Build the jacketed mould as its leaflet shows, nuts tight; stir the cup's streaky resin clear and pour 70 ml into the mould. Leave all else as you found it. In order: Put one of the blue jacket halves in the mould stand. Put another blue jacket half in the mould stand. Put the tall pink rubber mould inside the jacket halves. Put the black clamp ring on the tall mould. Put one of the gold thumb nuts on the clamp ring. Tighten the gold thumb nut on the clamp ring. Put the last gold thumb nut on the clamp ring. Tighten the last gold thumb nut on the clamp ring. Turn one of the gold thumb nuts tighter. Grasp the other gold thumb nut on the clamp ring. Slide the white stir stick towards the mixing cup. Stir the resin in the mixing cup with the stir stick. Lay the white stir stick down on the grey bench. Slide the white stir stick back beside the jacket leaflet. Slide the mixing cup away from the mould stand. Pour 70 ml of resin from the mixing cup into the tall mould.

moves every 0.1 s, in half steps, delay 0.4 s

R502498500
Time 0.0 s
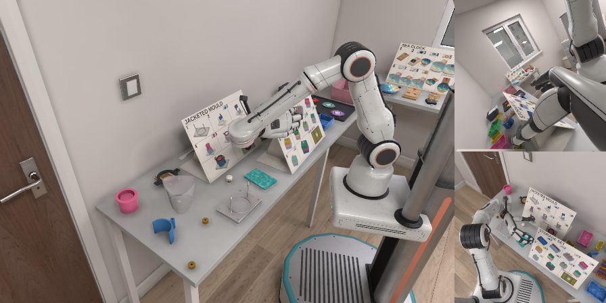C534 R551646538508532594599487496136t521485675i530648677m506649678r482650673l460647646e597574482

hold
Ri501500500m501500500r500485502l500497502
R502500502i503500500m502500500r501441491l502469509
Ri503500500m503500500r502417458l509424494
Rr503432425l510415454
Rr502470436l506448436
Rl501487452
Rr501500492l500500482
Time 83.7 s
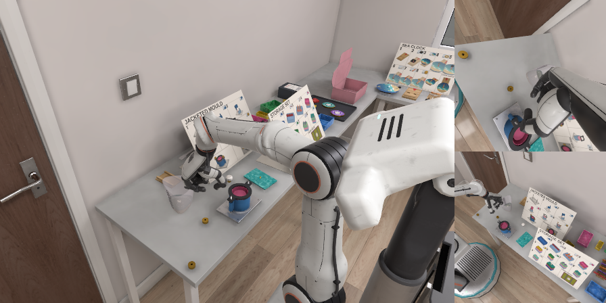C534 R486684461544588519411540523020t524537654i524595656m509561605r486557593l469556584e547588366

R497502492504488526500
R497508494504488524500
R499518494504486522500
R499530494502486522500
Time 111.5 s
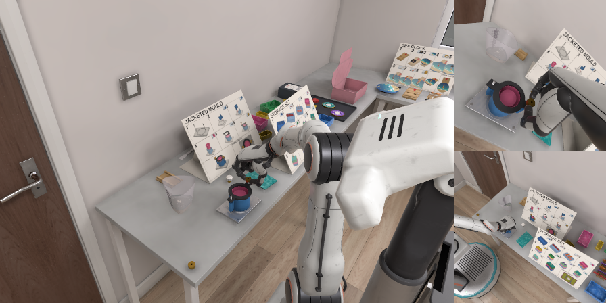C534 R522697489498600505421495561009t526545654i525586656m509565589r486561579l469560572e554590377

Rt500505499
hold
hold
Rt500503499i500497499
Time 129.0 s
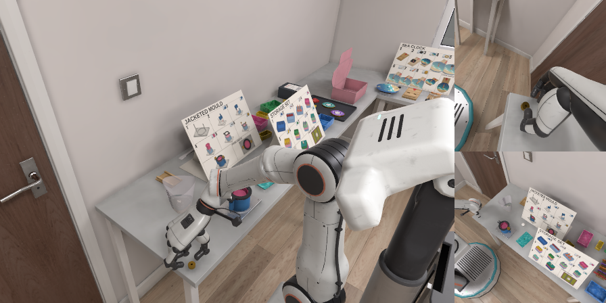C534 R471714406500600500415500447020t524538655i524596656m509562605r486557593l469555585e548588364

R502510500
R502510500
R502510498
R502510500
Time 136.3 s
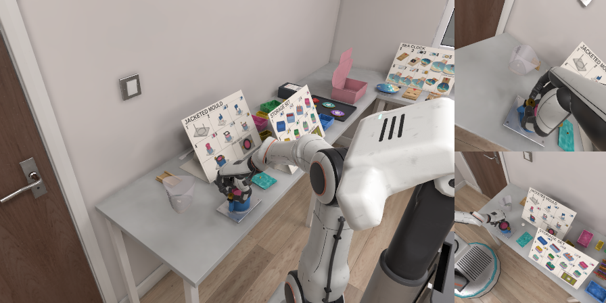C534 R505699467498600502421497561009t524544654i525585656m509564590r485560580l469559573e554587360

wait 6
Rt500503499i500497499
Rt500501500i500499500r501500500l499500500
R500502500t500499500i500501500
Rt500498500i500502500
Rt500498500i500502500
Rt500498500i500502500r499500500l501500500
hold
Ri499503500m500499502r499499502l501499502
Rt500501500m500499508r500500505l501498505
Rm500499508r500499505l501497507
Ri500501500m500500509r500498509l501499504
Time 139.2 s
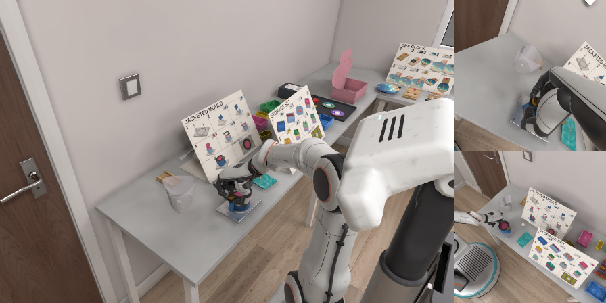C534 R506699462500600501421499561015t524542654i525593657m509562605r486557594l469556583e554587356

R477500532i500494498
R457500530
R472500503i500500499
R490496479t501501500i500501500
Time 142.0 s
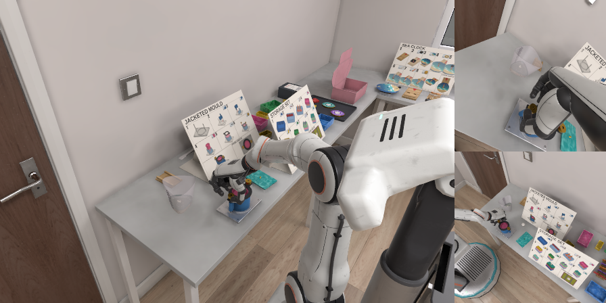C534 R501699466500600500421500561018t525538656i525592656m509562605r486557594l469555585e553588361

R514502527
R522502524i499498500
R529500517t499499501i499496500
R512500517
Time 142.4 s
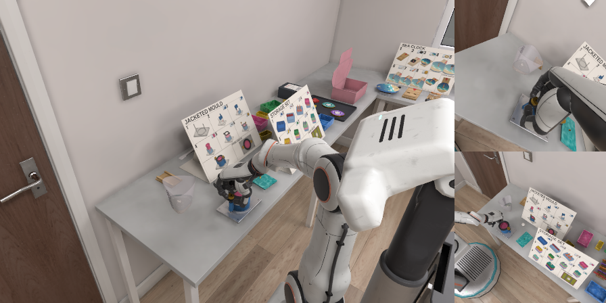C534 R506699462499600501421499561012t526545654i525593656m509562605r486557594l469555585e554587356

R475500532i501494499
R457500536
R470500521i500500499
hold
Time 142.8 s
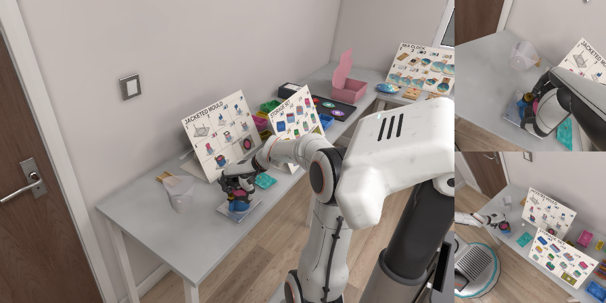C534 R510699467500600500421500561015t525541655i524594658m509562605r486557594l469555585e554588360

Rt502503499i500502500
hold
R499498492t502504498
R498498482
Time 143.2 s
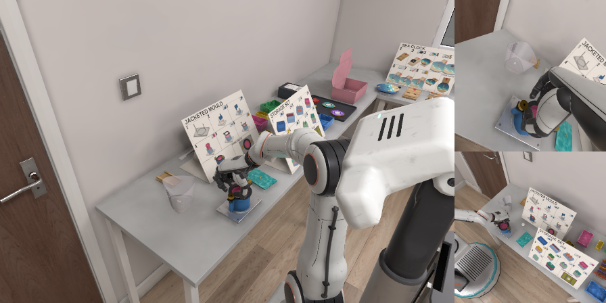C534 R504700473500600500421501561016t523539656i525590656m509562605r486557594l469555585e552588367

R495498471t503504498
R487498469t505504499
R478498474
R470498481t507507498
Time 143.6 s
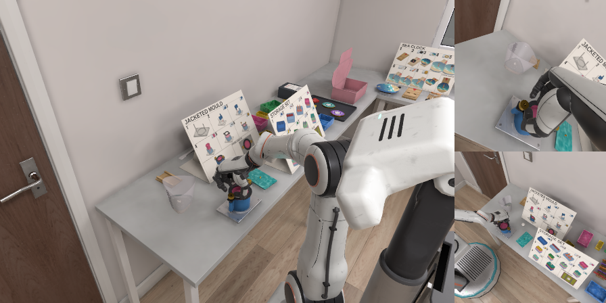C534 R505699472500600500421500561015t522540655i525592656m509562605r486557594l469555585e552588366

R484500480t505509497
R521500468t502510497
R543498470
R531498493t497498501
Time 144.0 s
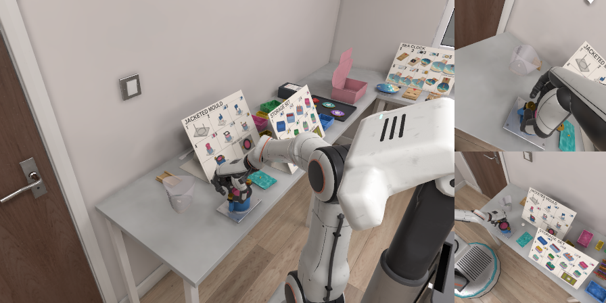C534 R502699467500600500421499561019t524537656i525592656m509562605r486557594l469555585e553588362

R512500517t497496502
R514500527t497496502
R522500526i499498500
R529500517t499499500i499496499
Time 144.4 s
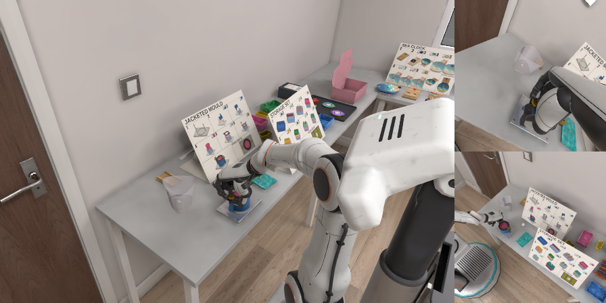C534 R506699461499600501421499561009t528547653i525592657m509562605r486557594l469555585e554587356

R512500517
R475500532i500494499
R457500530i500496499
R472500503i500500499
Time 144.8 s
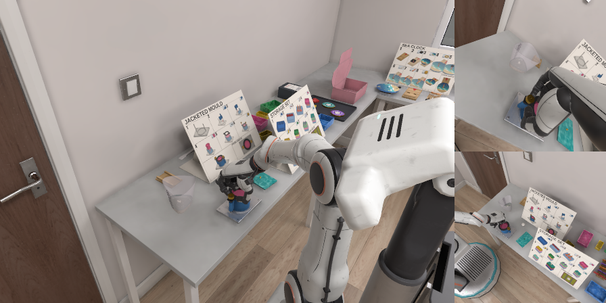C534 R509699466500600500421500561015t524542655i524595658m509562605r486557594l469555585e554587359

R490498479i500501500
R487498471t503503499i500502500
R478500474
R472500481t506505499
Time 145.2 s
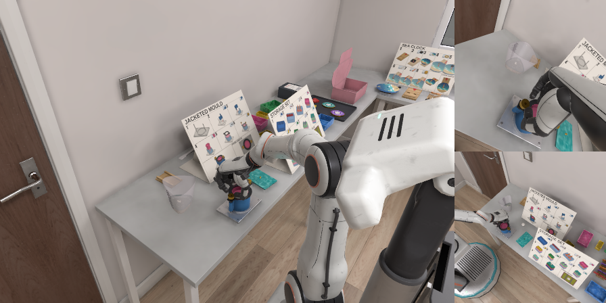C534 R505700472501600500421501561015t523540655i525590656m509562605r486557594l469555585e553588365

R486498481t505508498
R523498468t503509498
R543498470t501506498
R529500495t499500500
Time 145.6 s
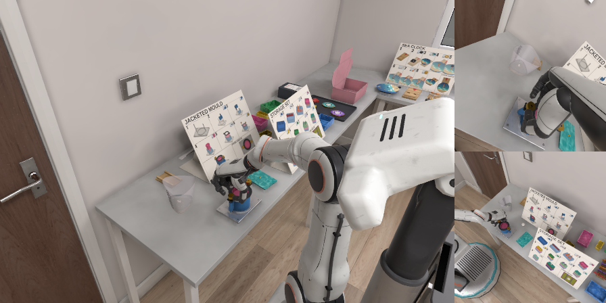C534 R502699467500600500421500561019t523536656i525592656m509562605r486557594l469555585e553588362

R510500519t498497501
R514500527
R522500522i499498500
R529500515i499496500
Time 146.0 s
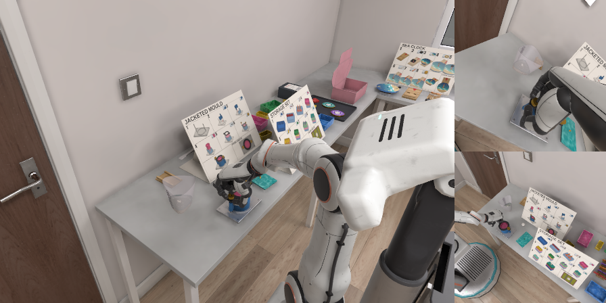C534 R506699461499600501421499561011t527545654i525593656m509562605r486557594l469555585e554587356

R512502517i500495499
R475500532i501494499
R457500530i500496499
R471500505i500500499
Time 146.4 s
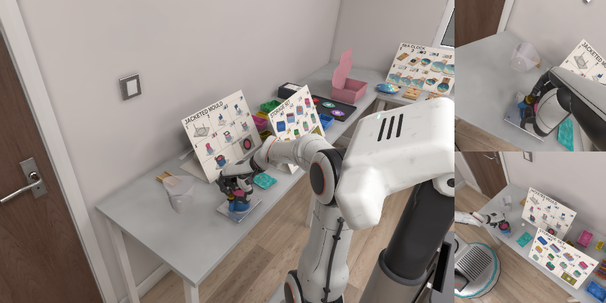C534 R509699466500600500421500561015t525542655i524595657m509562605r486557594l469555585e554587359

R488498479i500501500
R487498471t502503499i500502500
R478500474t504504499
R471500483t504506498
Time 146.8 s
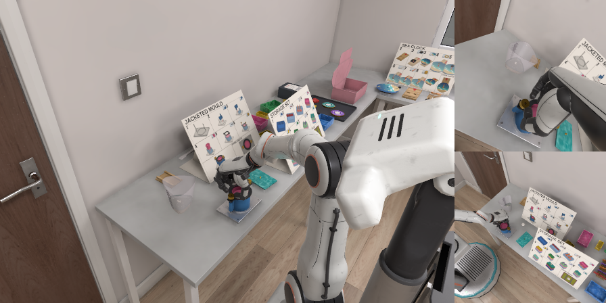C534 R505700472501600500421501561015t523539655i525590657m509562605r486557594l469555585e553588365

R486498481t504508498
R523498468t502509498
R543498470t501506498
R529500495t499500500
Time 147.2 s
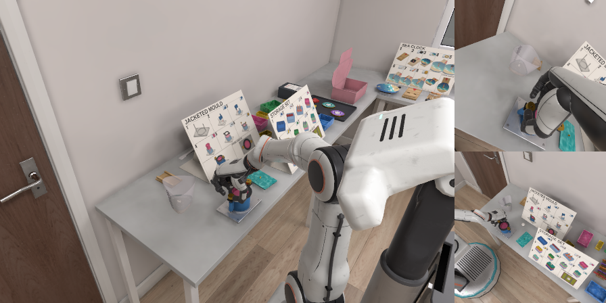C534 R502699467500600500421500561019t523536656i525592656m509562605r486557594l469555585e553588362

R512500519t498497501
R514500527
R522500522i499498500
R527500515i500496499
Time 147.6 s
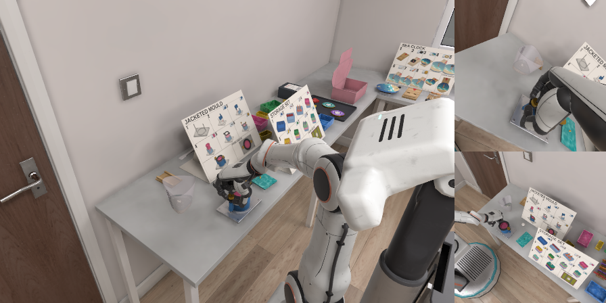C534 R506699461499600501421499561011t526545653i525593657m509562605r486557594l469555585e554587356

R512502517i500495499
R475500532i501494498
R458500536
R472500522i500500499
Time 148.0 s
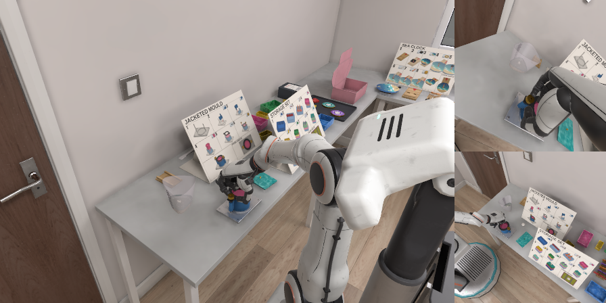C534 R509699466500600500421500561015t524542655i524595658m509562605r486557594l469555585e554587359

Ri500501501
hold
Rt502503499
R497498494t502504499
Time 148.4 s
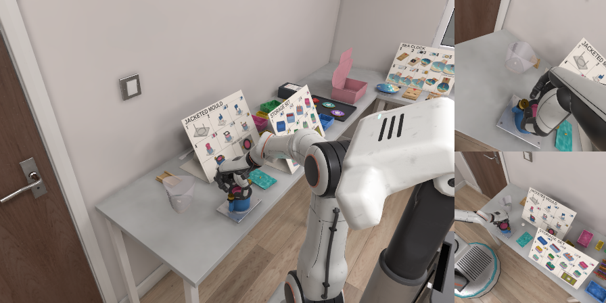C534 R505700472501600500421501561015t523540655i525590656m509562605r486557594l469555585e553588366

R498498482
R495498471
R487498469t504503499
R476500474t506504498
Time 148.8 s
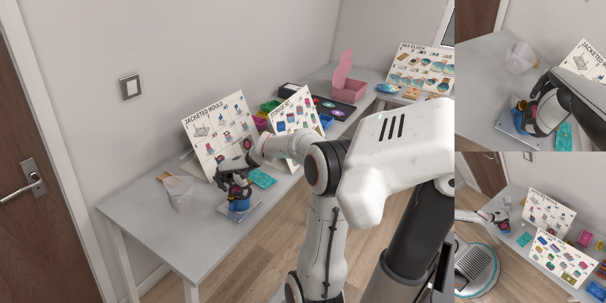C534 R505699473500600500421500561016t523540655i525591657m509562605r486557594l469555585e552588366

R470500481t507507498
R484500480t506509497
R523498468t502510497
R543498470
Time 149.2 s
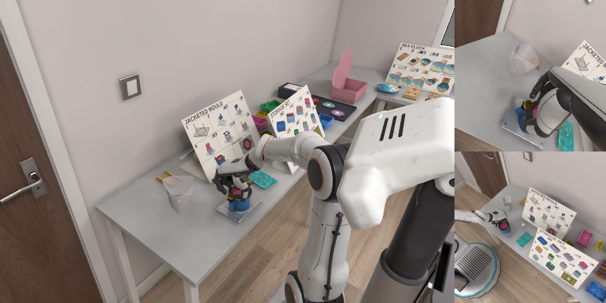C534 R504699468500600501421500561018t521537656i525591657m509562605r486557594l469555585e553588363

R529498493t498499501
R512500517t497496501
R514502527t497496501i500499499
R522502526
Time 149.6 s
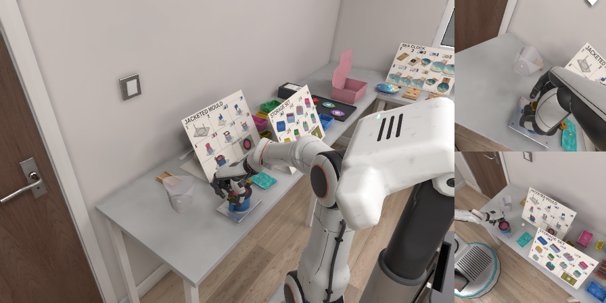C534 R504699462500600501421500561010t528546653i525591657m509562605r486557594l469555585e554587358

R529500517
R514500517i500496498
R477500530i500495498
R457500530
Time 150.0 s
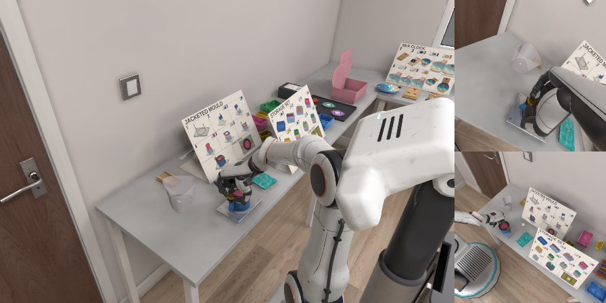C534 R507699465500600500421500561014t525543654i525594658m509562605r486557594l469555585e554587358

R470500503i500500501
R488496479
R487498471
R478500474t504504500
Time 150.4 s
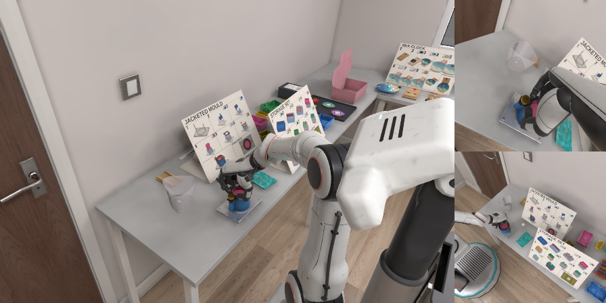C534 R506699471500600500421500561013t524542654i525591656m509562605r486557594l469555585e553588363

R471498483t505506499
R486498481t505508498
R523500468t503509497
R543498470t501506498
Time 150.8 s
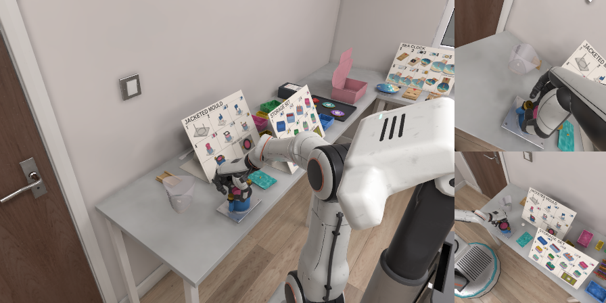C534 R503699468500600500421500561018t521537655i525591657m509562605r486557594l469555585e553588363

R529498495t499499500
R512500519t498497501
R514502527i500499499
R522500524i500498499
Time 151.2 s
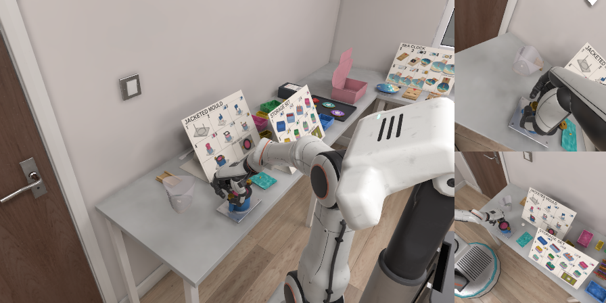C534 R504699462500600501421500561011t527544654i525591657m509562605r486557594l469555585e554587358

R529500515
R512500517i500495498
R475500532
R457500530
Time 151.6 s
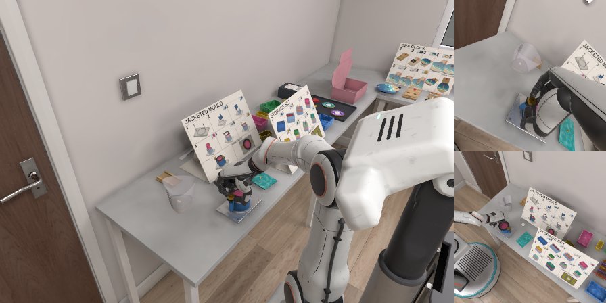C534 R507699465500600500421500561015t525542655i524594657m509562605r486557594l469555585e554587358

R472500503i500500501
R488498479i500501501
R487498471t502503499
R478500474t504504499
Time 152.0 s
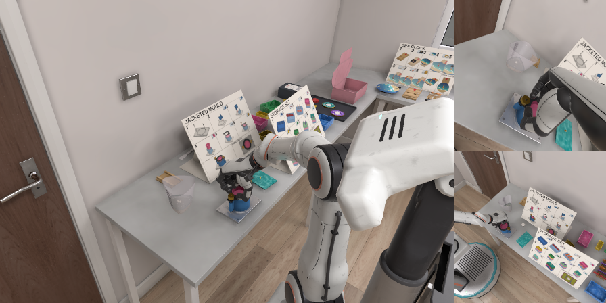C534 R506699471500600500421500561013t525542655i525590656m509562605r486557594l469555585e553588363

R471500483t505506499
R486500481t504508498
R523498468t502509498
R543498470t501506498
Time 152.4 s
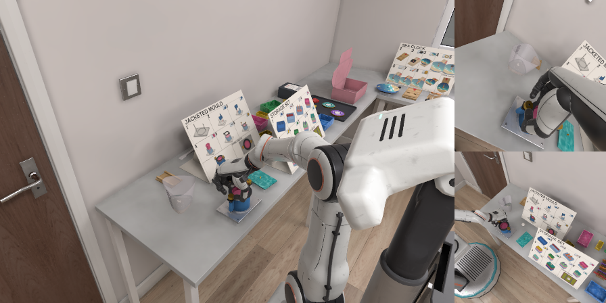C534 R503699468500600500421500561018t521537656i525591657m509562605r486557594l469555585e553588363

R529498495t499500500
R512500519t498497501
R514500527
R522500522
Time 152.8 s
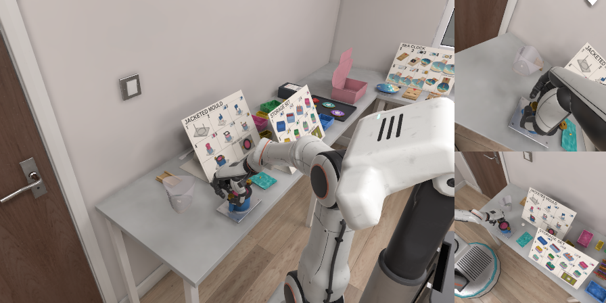C534 R504699462500600501421500561011t526544654i525591657m509562605r486557594l469555585e554587358

R529500515i500496499
R512500519i500495498
R477500532
R459500534i500496498
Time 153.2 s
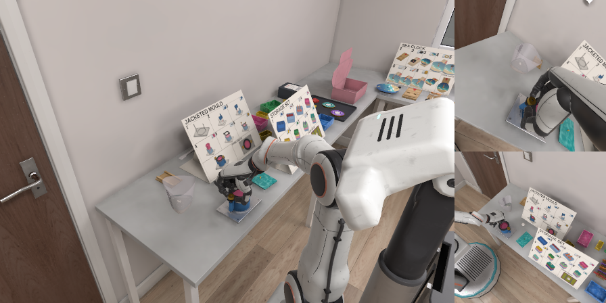C534 R507699465500600500421500561015t525542655i525594658m509562605r486557594l469555585e554587358

R472500520i500499500
Ri500501500
hold
Rt502503499
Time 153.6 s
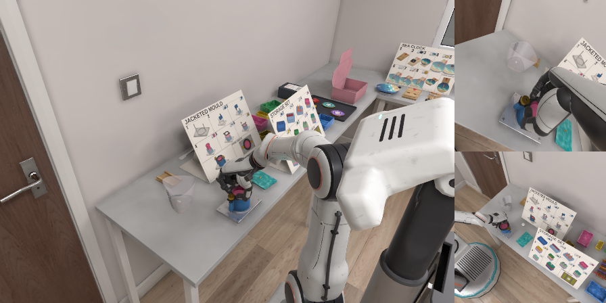C534 R506699471500600500421500561013t524542655i525591656m509562605r486557594l469555585e553588363

R499500494
R498500482t503504498
R495498471
R487498469t504503499
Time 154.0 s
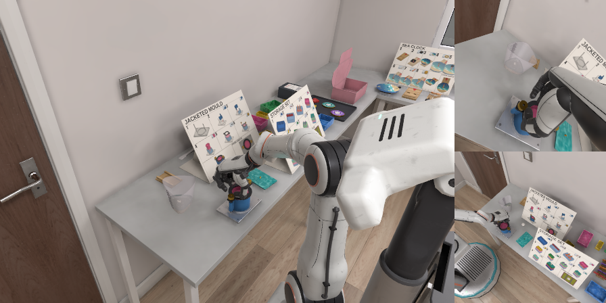C534 R505699473500600500421500561016t523540656i525591656m509562605r486557594l469555585e552588366

R476498472t506504499
R468500479
R476500482t508509498
R498500478t509512497
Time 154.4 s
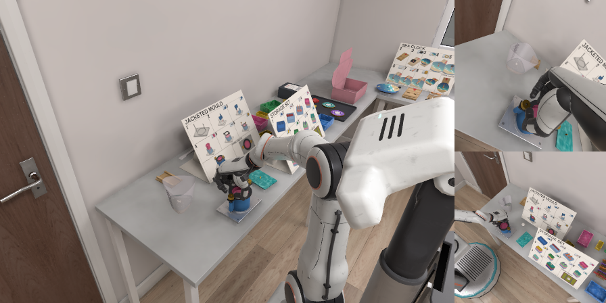C534 R505699470500600501421500561015t521540655i525591656m509562605r486557594l469555585e553588364

R516500481t504510497
R513498489t500502499
Rt497497501
Rt496495502
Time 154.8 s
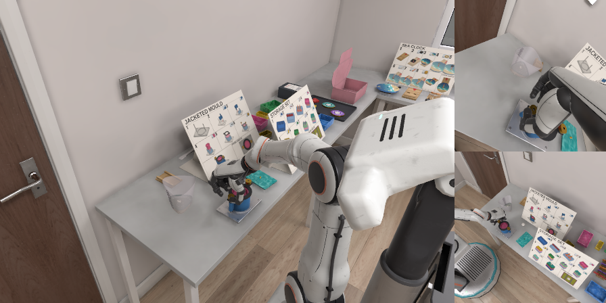C534 R501699465500600500421500561014t527541655i525591656m509562605r486557594l469555585e553588361

hold
R500492500
R502474500
R516464518
